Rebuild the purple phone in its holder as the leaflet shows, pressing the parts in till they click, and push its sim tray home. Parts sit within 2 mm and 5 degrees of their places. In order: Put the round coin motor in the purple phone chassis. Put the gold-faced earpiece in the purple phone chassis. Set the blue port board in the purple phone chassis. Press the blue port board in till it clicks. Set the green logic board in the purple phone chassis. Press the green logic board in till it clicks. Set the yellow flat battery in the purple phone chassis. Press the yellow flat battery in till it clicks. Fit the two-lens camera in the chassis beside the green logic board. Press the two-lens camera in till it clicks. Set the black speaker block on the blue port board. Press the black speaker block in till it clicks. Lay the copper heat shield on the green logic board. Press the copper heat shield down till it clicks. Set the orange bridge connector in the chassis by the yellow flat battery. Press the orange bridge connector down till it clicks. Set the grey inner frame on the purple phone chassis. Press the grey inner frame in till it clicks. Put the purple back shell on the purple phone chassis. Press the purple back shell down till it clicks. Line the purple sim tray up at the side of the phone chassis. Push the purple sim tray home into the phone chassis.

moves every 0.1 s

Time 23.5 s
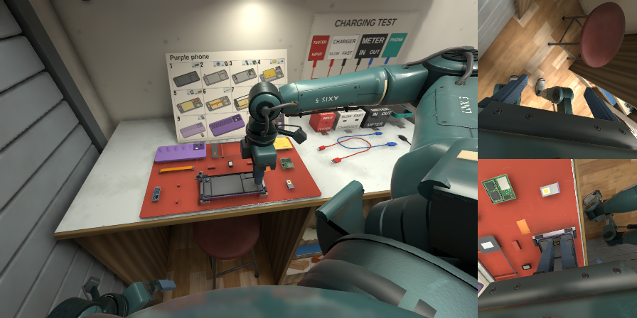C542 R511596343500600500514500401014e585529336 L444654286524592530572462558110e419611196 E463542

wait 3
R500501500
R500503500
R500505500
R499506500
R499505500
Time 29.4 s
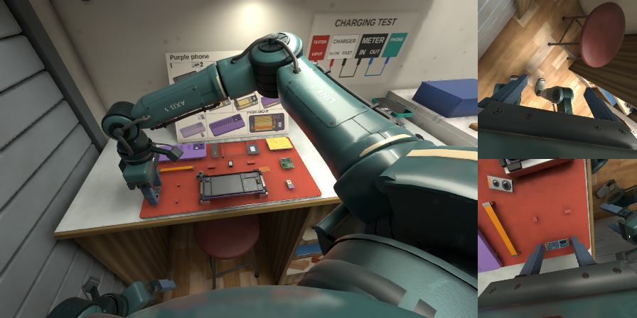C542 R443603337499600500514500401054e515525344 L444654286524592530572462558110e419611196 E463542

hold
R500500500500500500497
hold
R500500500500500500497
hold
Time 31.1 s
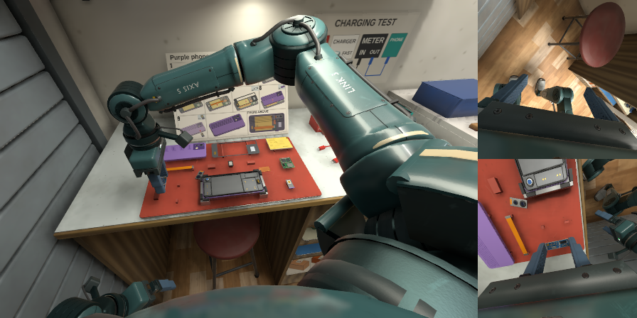C542 R452593337499600500514500401044e523520345 L444654286524592530572462558110e419611196 E463542

R549499503
R550500503e547495504
R545500502500500499500
R539501501
R525505502
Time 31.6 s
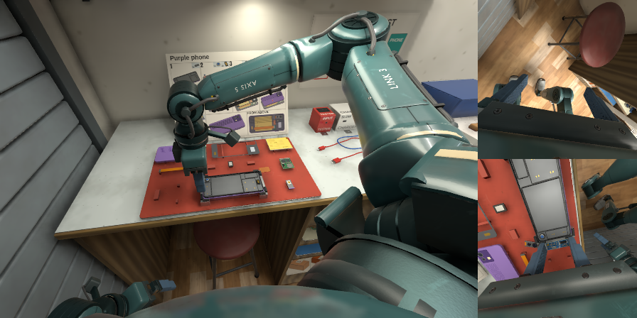C542 R474593338499600500514500401044e546519347 L444654286524592530572462558110e419611196 E463542

R512508501
R504507500
hold
hold
hold
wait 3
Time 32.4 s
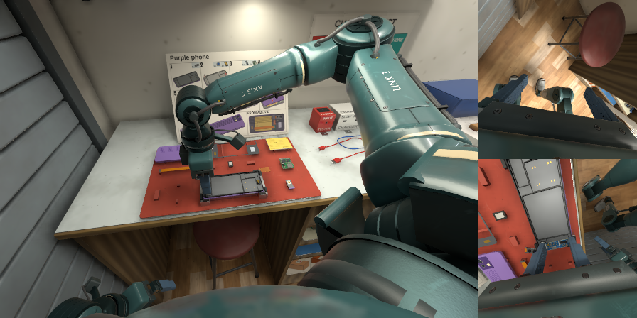C542 R478595338500600500514500401044e549520347 L444654286524592530572462558110e419611196 E463542

R500503500
R500506500500499500500
R500507500
R500506500
hold
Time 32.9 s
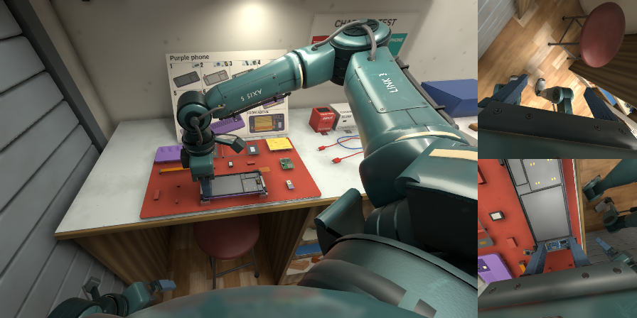C542 R478598338500600500515500401044e549521347 L444654286524592530572462558110e419611196 E463542

R500501500500500500507
hold
hold
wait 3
R501498499500501501500
R502497499500502501465
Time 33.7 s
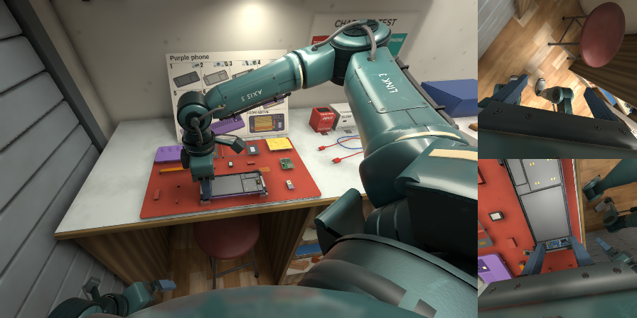C542 R478598338500600500515500401051e549521347 L444654286524592530572462558110e419611196 E463542

hold
R500499500
hold
hold
hold
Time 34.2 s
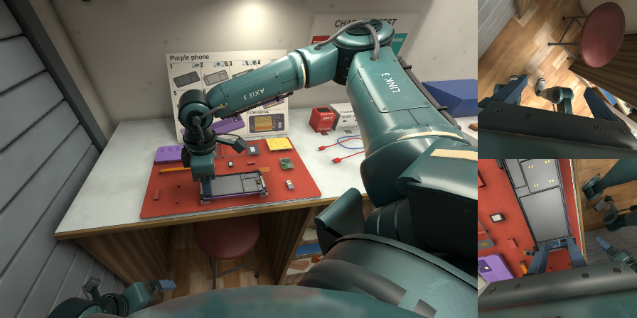C542 R478597338499600500514500401032e550521347 L444654286524592530572462558110e419611196 E463542

hold
hold
hold
R500503500
R500506500
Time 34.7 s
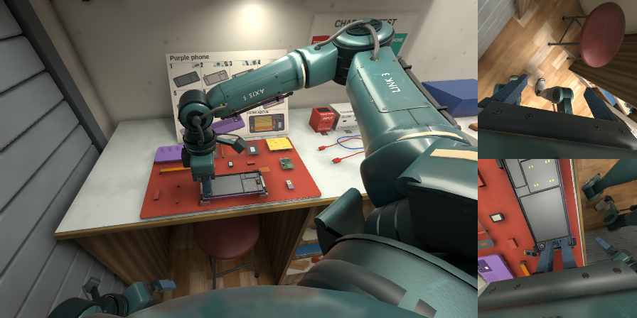C542 R478598338499600500514500401016e550521347 L444654286524592530572462558110e419611196 E463542

R500508500
R500508500
R500510500
R500512500
R500513500
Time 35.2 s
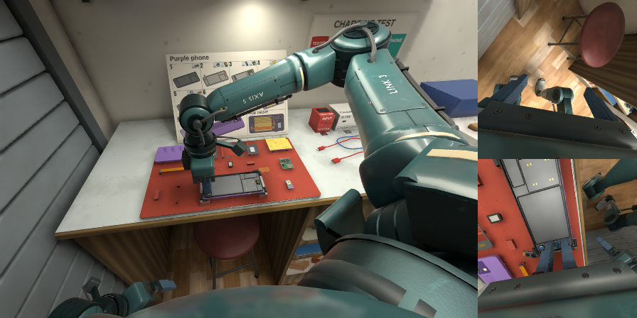C542 R478599338499600500513501401016e549522348 L444654286524592530572462558110e419611196 E463542

hold
hold
R501514500499499499500
R501516500
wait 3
R501518500499499499500
R501519499
R501520499
R501520499498499499500
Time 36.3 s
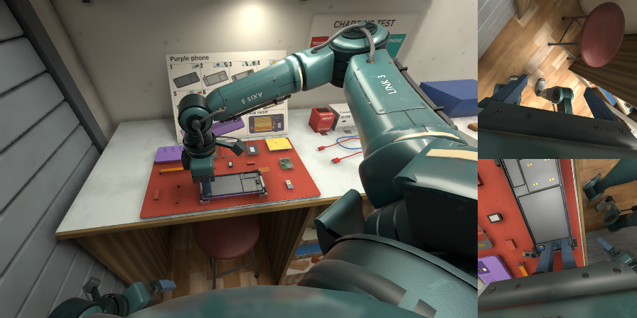C542 R478599339500600501514501401016e548523348 L444654286524592530572462558110e419611197 E463542

R501520499498499499500
hold
hold
R500508499
R500497499
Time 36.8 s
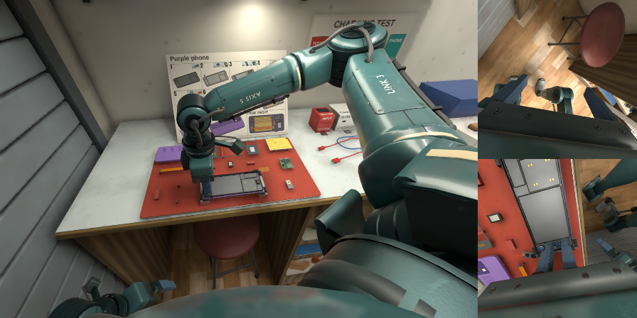C542 R478599338501600500514500401016e548522348 L444654286524592530572462558110e419611196 E463542

R500490499
R502485501500498501500e505491497
R512485506500490501500
R523487512500481501530
R533493517499475501500
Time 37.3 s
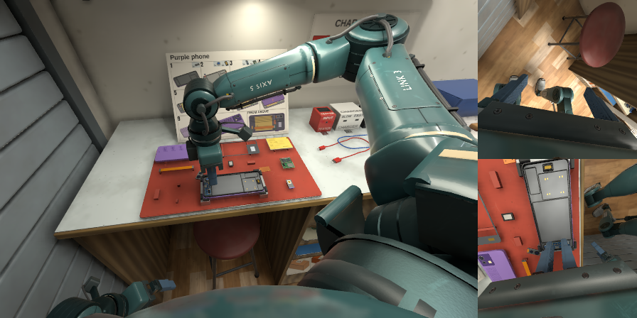C542 R481593339500600499524499403016e556520346 L444654286524592530572462558110e419611196 E463542

R539498519499470500500
R541501520500469500500
R541501521500468500500
R541501520500468500500
R540501520500468500500e535511483
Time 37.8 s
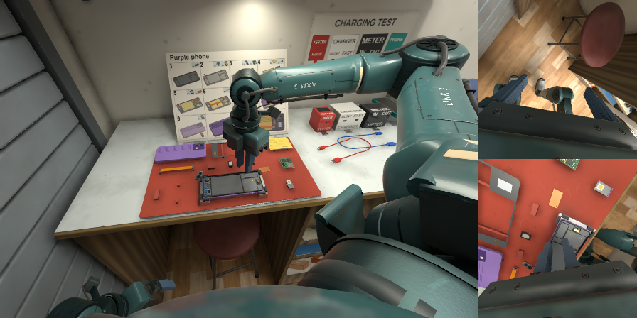C542 R504592351499600499576500435025e578527339 L444654286524592530572462558110e419611196 E463542

R540501520500468500500e532511482
R541501520500468500500e530513481
R541501520500468500500
R540501520500468500500
R537503519500470500500
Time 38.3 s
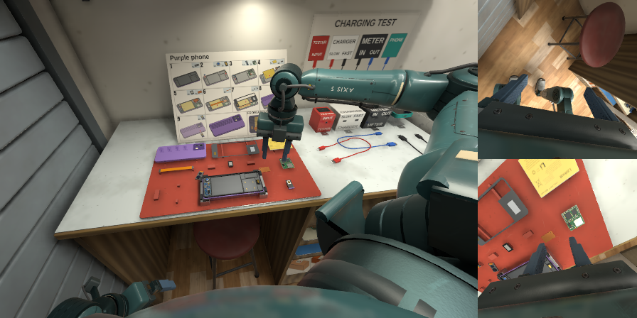C542 R526592361499600499599501488046e594535329 L444654286524592530572462558110e419611196 E463542

R533506516500474500500
R521510510500483500500
R509511504500492499500
R502508501
hold
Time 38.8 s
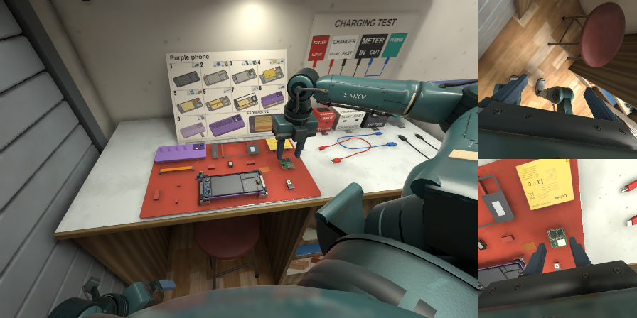C542 R536596366499600498599501515046e598538325 L444654286524592530572462558110e419611196 E463542

hold
hold
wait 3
R500503500
R500507501501500501500
R500512501
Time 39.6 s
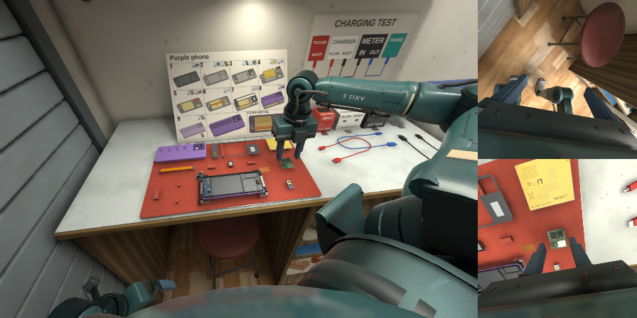C542 R536598366499600499599501515046e598538325 L444654286524592530572462558110e419611196 E463542

R501513500
R500511500500501500500
R500508500
hold
R500501500
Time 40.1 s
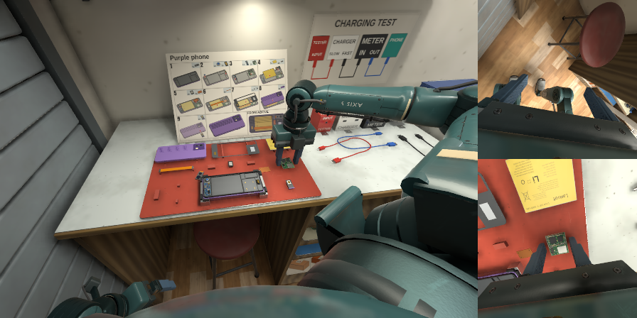C542 R536603366499600499599501514046e598539325 L444654286524592530572462558110e419611196 E463542

R500500500501500500497
hold
R500500500500500500497
hold
R500500500500500500497
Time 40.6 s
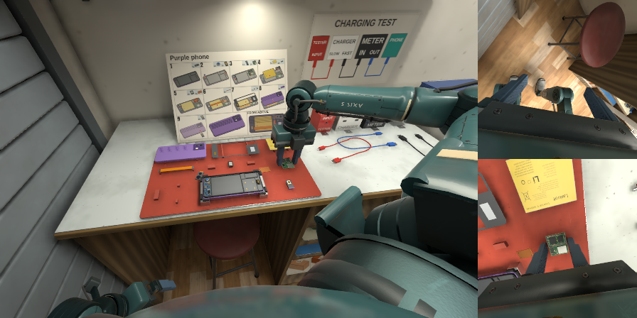C542 R536603366499600500599501514040e598539325 L444654286524592530572462558110e419611196 E463542

hold
R500500500500500500497
hold
hold
hold
R500494500
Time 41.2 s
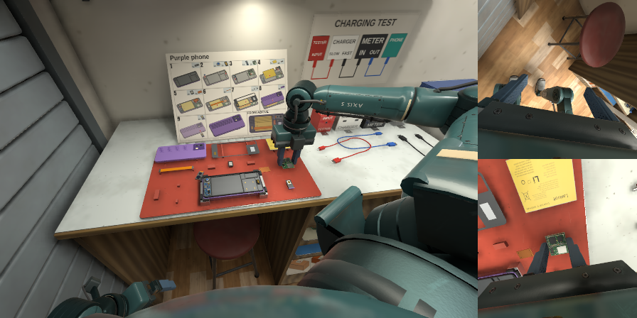C542 R536603366499600500599501514036e598539325 L444654286524592530572462558110e419611196 E463542

R499487499
R493478494
R485474487
R472481477
R463493470
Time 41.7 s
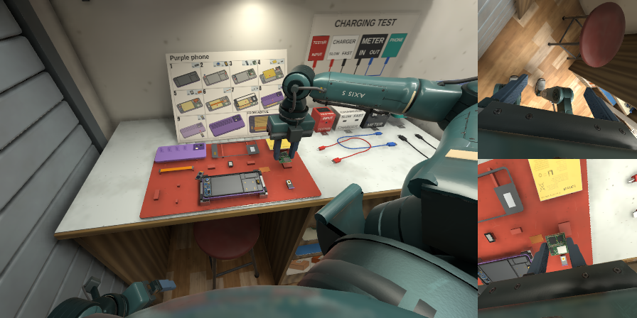C542 R529593361499600500599501514036e596537327 L444654286524592530572462558110e419611196 E463542

R459499466499500500500e479485518
R459500465e476481519
R462500467e473484519
R467502471e473488517
R478506481
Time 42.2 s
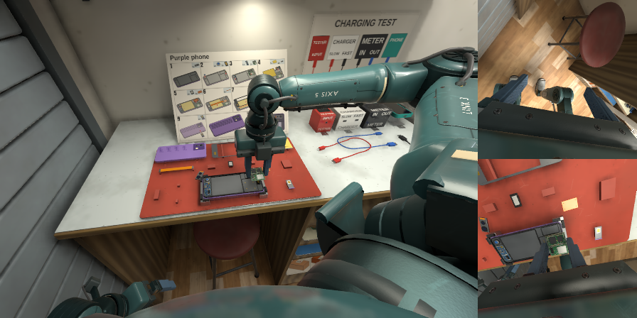C542 R509593343500600499599501514036e583529337 L444654286524592530572462558110e419611196 E463542

R490509491
R497507497
hold
hold
hold
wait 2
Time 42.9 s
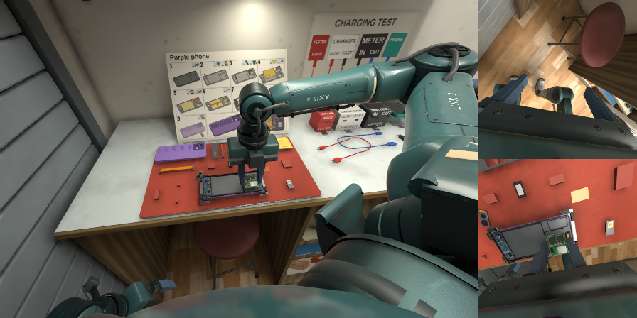C542 R506596341499600499599501514036e580528338 L444654286524592530572462558110e419611196 E463542

hold
R499504501
R499507501
R499507501
R500506501
hold
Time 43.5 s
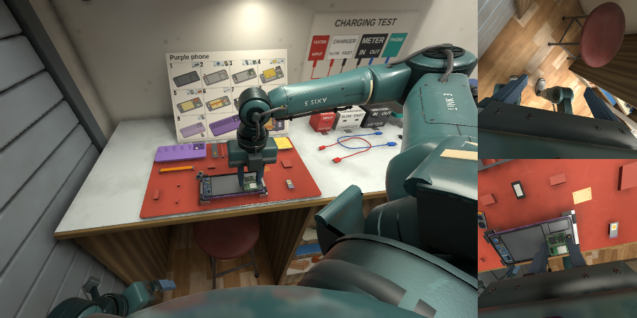C542 R506598341499600499599501514036e580529339 L444654286524592530572462558110e419611196 E463542

R500501500500501500507
hold
R500501500500500500500
hold
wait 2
R500497499500499500500
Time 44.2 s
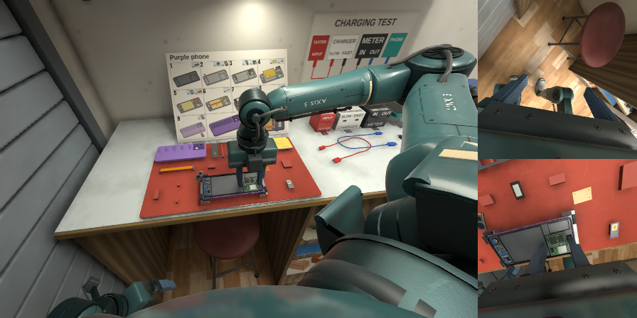C542 R506599341499600499599501513043e580529339 L444654286524592530572462558110e419611196 E463542

R500494499500499500460
R500496500500499500460
R501499500500500500462
hold
R500500500
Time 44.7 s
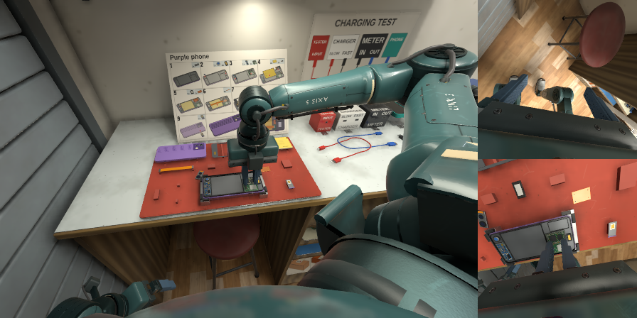C542 R506597341499600499599501514011e580529339 L444654286524592530572462558110e419611196 E463542

hold
hold
hold
hold
R500504500
R500508500
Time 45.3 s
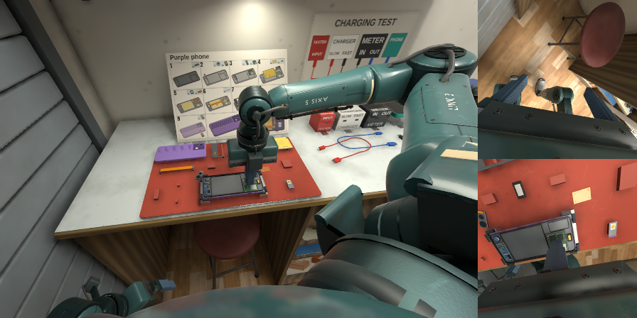C542 R506598341499600499599501514000e580529339 L444654286524592530572462558110e419611196 E463542

R500510500
R500510500
R500510500
hold
hold
R500503500
